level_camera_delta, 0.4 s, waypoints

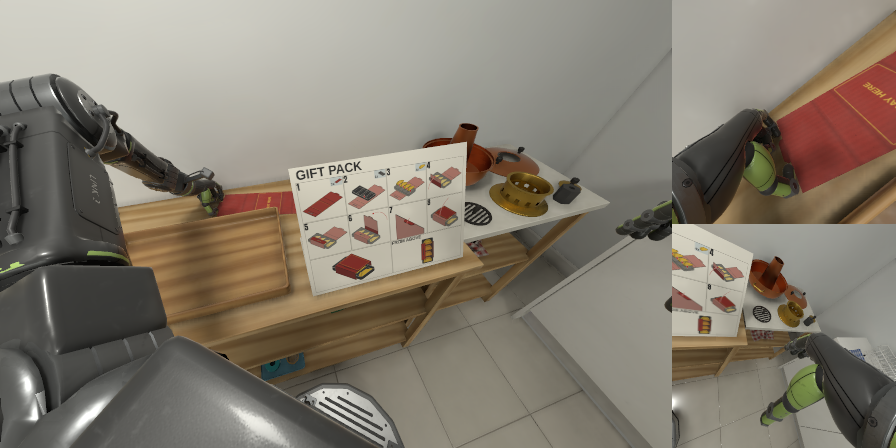R 387 230 154, 0 100 0, 40 0 92, 96, tips 15 -12 123, 21 106 124, 4 106 125, -13 107 122, -28 104 102. L -397 518 572, 17 99 -2, 8 -4 -100, 29, tips 16 -16 107, 16 -78 107, 6 -43 74, -10 -40 66, -22 -39 59. Base. Head 23 46. Camera 515, 0 73 69, 100 0 0

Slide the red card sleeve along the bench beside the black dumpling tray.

R500500500t500500500 L500502499499500499492t500497500i500503500m500500499r500500499l500500500 B500500500
